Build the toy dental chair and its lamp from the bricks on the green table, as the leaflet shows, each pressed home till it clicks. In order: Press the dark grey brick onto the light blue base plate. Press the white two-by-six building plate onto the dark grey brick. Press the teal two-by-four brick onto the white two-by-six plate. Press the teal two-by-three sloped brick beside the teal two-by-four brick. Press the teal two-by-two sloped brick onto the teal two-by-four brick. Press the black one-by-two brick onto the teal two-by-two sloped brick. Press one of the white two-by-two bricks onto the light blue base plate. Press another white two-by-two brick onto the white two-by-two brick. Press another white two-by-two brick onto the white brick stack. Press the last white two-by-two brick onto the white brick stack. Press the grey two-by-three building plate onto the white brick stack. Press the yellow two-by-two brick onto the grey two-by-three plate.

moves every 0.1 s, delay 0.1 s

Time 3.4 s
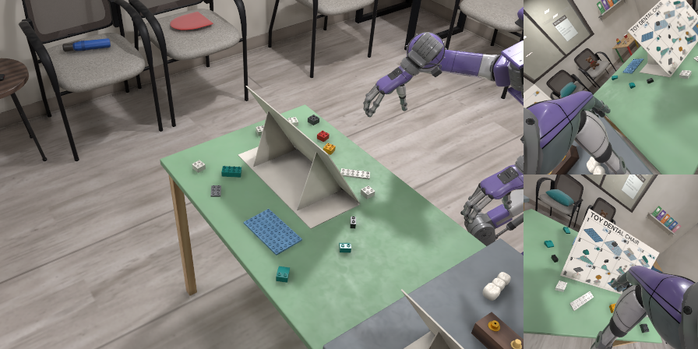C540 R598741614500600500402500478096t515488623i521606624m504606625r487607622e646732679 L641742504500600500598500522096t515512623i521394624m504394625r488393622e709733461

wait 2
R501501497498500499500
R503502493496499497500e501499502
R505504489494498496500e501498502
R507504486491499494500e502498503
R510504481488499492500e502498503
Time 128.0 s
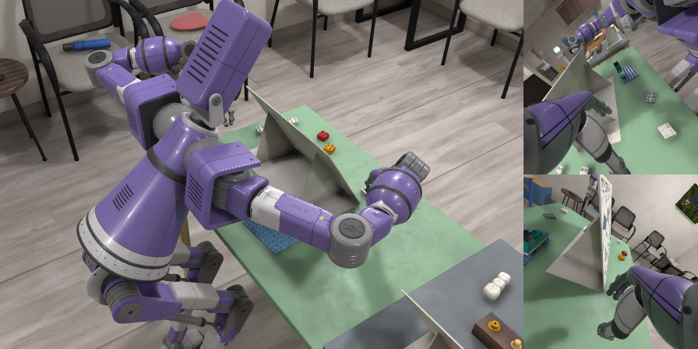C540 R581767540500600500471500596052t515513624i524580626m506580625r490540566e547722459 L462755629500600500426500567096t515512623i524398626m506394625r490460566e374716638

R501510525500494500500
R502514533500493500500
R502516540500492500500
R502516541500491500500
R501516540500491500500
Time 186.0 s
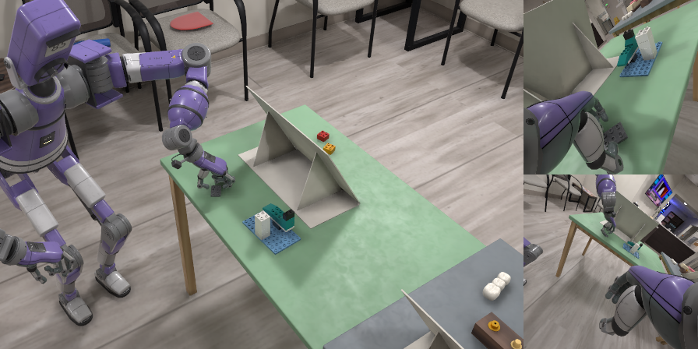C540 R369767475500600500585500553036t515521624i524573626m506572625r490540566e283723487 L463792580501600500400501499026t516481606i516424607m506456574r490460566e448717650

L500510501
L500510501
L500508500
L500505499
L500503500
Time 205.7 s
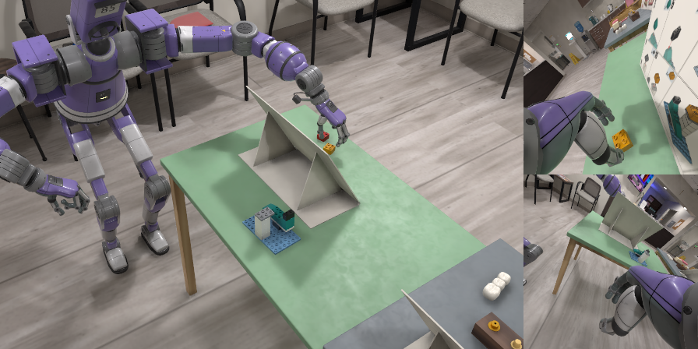C540 R365767533500600500596500529036t515521624i524573626m506572625r490540566e285723567 L558783632500600500417500556052t515486624i523420625m507420625r490460566e485720696

L500504500
hold
hold
hold
L500506501t500495500i500505500m500504500
L500512501
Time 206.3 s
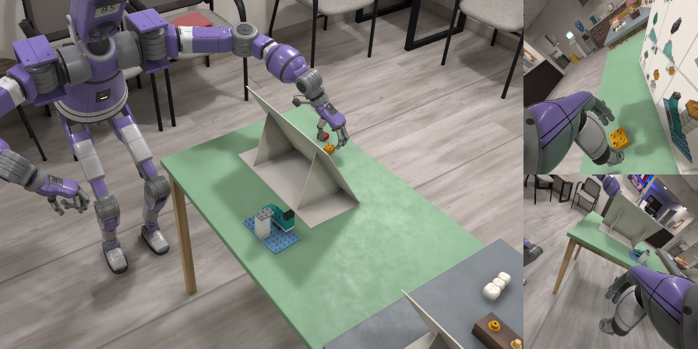C540 R365767533500600500596500529036t515521624i524573626m506572625r490540566e285723567 L558785632500600500417500556051t515486624i523420625m507420625r490460566e485721695

L500513501t500495500m500504500
L500510501t500496500i500504500m500504500
L500505500t500496500i500504500m500504500
L500502500i500504500m500504500
Lt500496500i500504500m500504500
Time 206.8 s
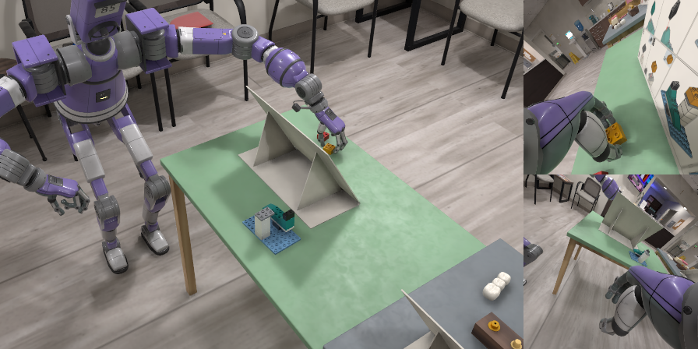C540 R365767533500600500596500529036t515521624i524573626m506572625r490540566e285723567 L558790632500600500417500556037t515479624i523427625m506427625r490460566e485723695

Lm500504500
Lt500496500i500503500m500504500
Lt500496500i500503500m500504500
Lt500501500i500503500m500499500
L500498500t500495499i500501500m500502499
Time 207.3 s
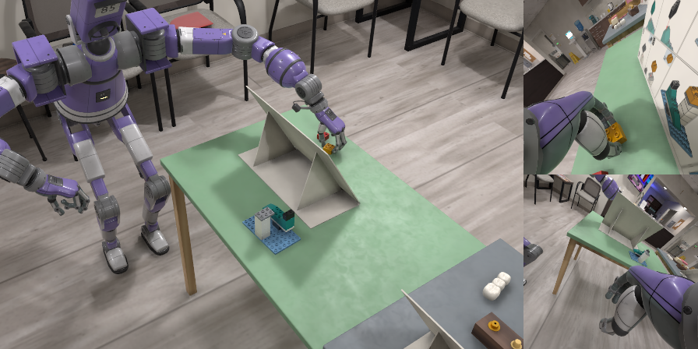C540 R365767533500600500596500529036t515521624i524573626m506572625r490540566e285723567 L558790632500600500417500556029t515476625i523431625m506432625r490460566e485723695

L500489500t501482495i499506498m499508497r500500498
L500478500500501500500t503469489i499512496m499514495r500500497
L500465500t503468488i498515495m499516494
L500454500500502500500i498516495r500500497
L500448500500503500500r500500497
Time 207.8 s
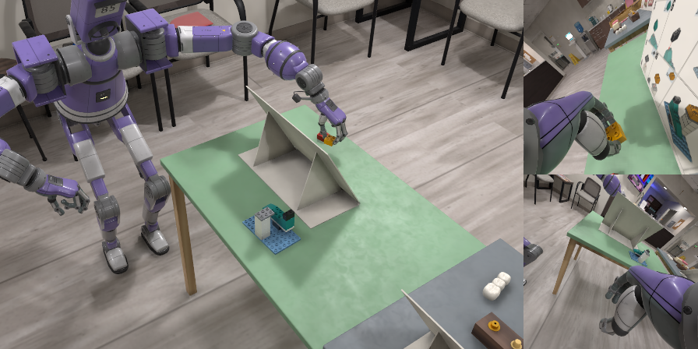C540 R365767533500600500596500529036t515521624i524573626m506572625r490540566e285723567 L558778632500600500418500557026t515473624i523432625m506433625r490460563e485720697

L500448499500503500500t503469488e500483501
L500448499500502501500r500500497
L500447500500503501500
L500448500500503500500r500499497
L500449500501502500500
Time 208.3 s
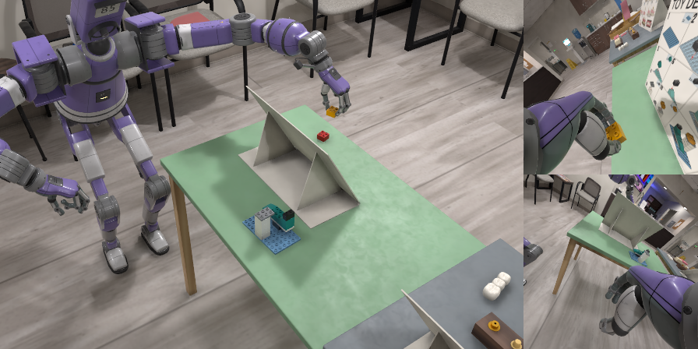C540 R365767533500600500596500529036t515521624i524573626m506572625r490540566e285723567 L558749632500600499421500561026t515473624i523432625m506433625r490460558e484712697

L500447500501502500500
L498448498500503500500r499499499e498477483
L491453490500503500500e498476482
L483461481500502500500e497481486
L474477471501502500500r500499499e497489492
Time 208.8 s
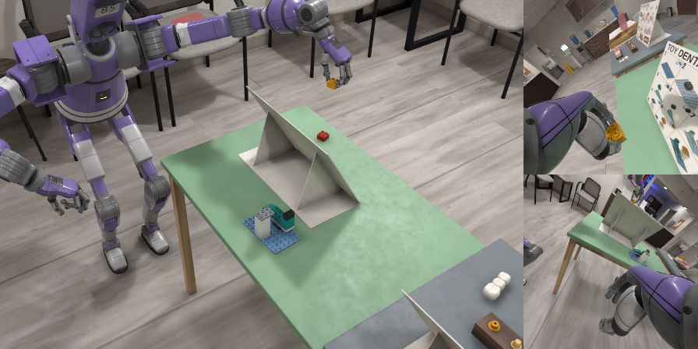C540 R365767533500600500596500529036t515521624i524573626m506572625r490540566e285723567 L555722629500600499424500565026t515473624i523432625m506433625r489458556e484701689

L467491464501503500500
L465498463500503500500
L464499461500503500500
L463500461500502500500
L464501462500502500500e498495489
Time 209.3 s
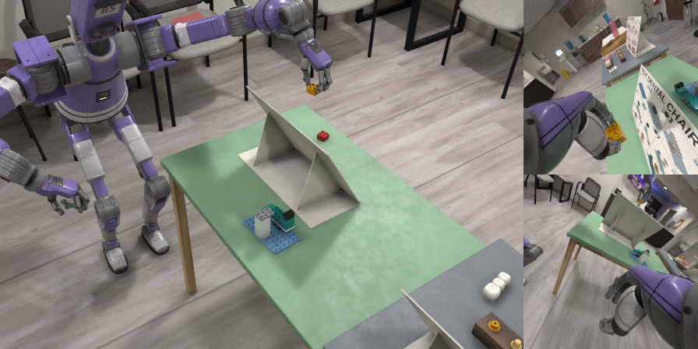C540 R365767533500600500596500529036t515521624i524573626m506572625r490540566e285723567 L537717610500600501427500569026t515473624i523432625m506433625r490457555e483698685

L464501462499503501500
L463500461499503501500
L465500462500503500500
L465500462500503500500t502469489
L464500462500503501500e493492475
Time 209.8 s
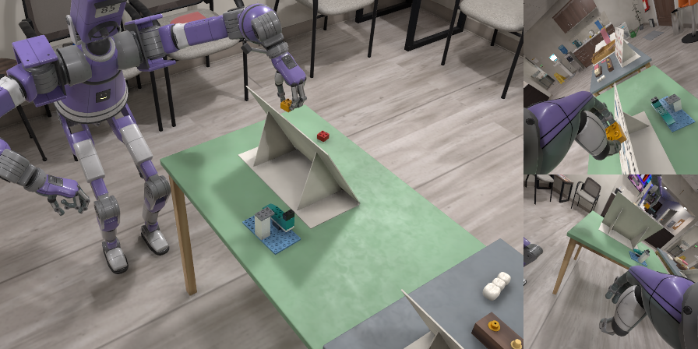C540 R365767533500600500596500529036t515521624i524573626m506572625r490540566e285723567 L517717588500600500431500572026t515473624i523432625m506433625r490457555e482696676

L464503463500503500500e492491475
L468513466500502500500
L475527473500502500500
L485539484499503500500
L495547494499503500500
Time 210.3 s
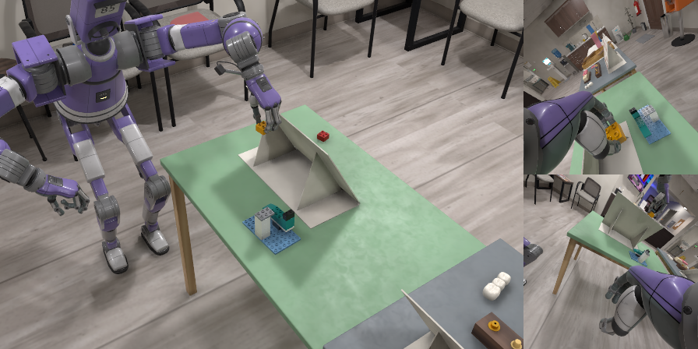C540 R365767533500600500596500529036t515521624i524573626m506572625r490540566e285723567 L500726571500600500435500576026t515473624i523432625m506433625r490457555e479695663

L499545499
L500538500500502501500e504512504
L500530501e503509505
L501519501
L500509500
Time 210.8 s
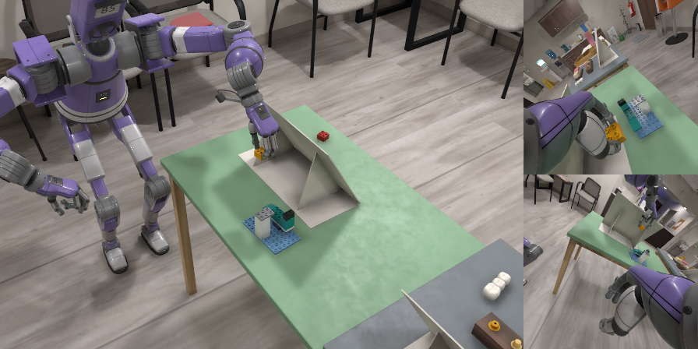C540 R365767533500600500596500529036t515521624i524573626m506572625r490540566e285723567 L499747570500600500437500578026t515473624i523432625m506433625r490457555e482704665

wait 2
L500500500
hold
B501497501
B503493503
B505489506
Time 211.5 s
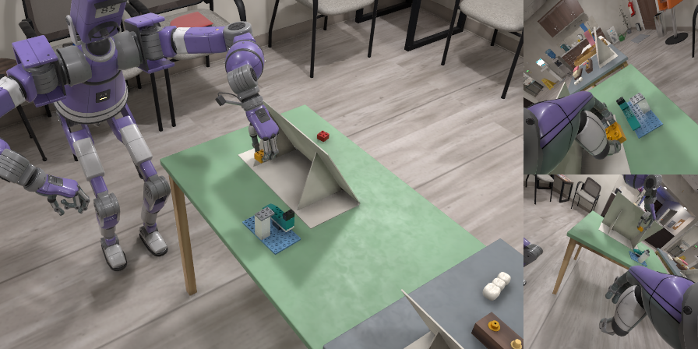C540 R365767532500600500596500529036t515521624i524573626m506572625r490540566e284723567 L499748570499600500437500578026t515473624i523432625m506433625r490457555e482705664

B507485509
B509481511
B510477513
Lt501469488 B511474514
B513471516
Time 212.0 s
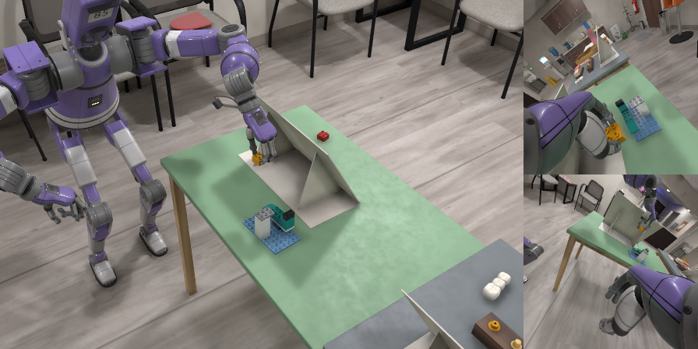C540 R364767523500600500594500533036t515521624i524573626m506572625r490540566e283723556 L497748566499600500434500575026t515473624i523432625m506432625r490457555e477705661

B515468517
B516466518
B516465519
B516464520
B516464520
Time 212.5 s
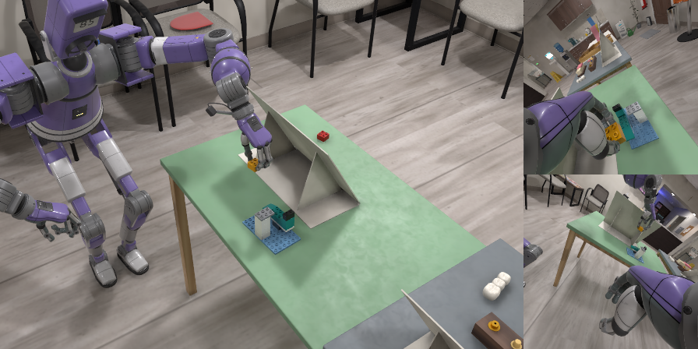C540 R364767507500600500592500540036t515521624i524573626m506572625r490540566e281723535 L494748559500600500429500570025t513473624i523432625m506432625r490457555e467705652

B516463520
Lt504469488i499515496m500517493 B516464520
B516466519
B515467518
B514469517
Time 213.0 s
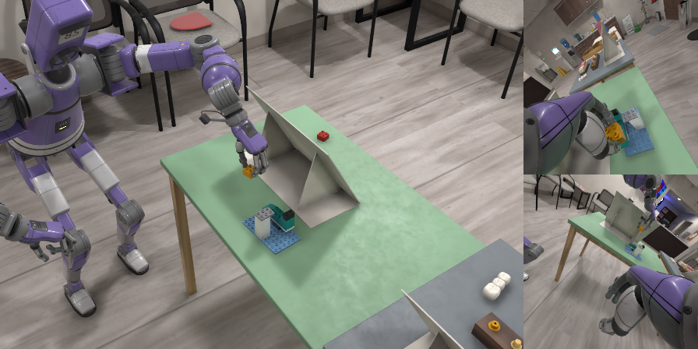C540 R366767490500600500589500546036t515521624i524573626m506572625r490540566e281723511 L491748552500600500424500565025t514473624i524433625m507432625r490457555e457705643

B513471515
B511475514
B510479512
B508482510
B506486507
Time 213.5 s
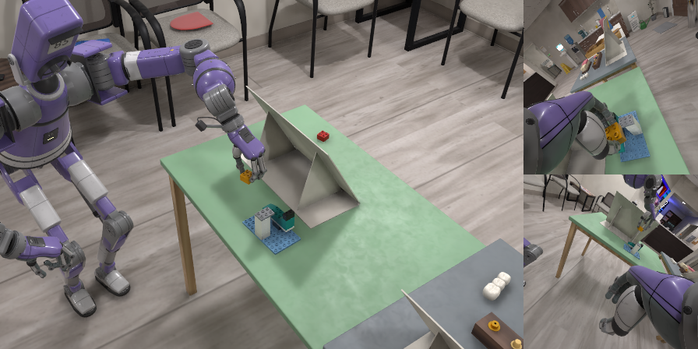C540 R368767478500600500586500551036t515521624i524573626m506572625r490540566e282723493 L490748546500600500420500560025t514473624i524433625m507432625r490457555e450705635

B504491505
B502496503
Lt505469488i498515495
hold
hold
